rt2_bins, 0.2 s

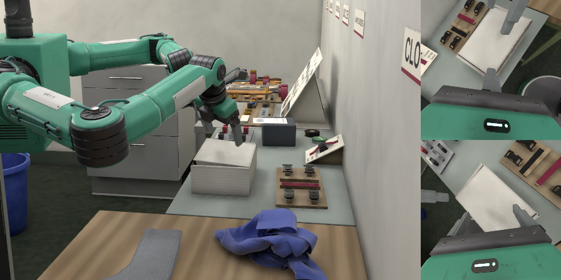R 607 -156 143, 23 44 -87, 67 -72 -19, 100. L 566 -15 135, 34 -51 -79, -94 -25 -25, 0. Base. Camera 512 -1534 513, 4 96 -27, 100 -4 0

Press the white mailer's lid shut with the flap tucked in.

0 144 125 124 147 127 161 23 108 107 123 120 140 162 254 128 128 128
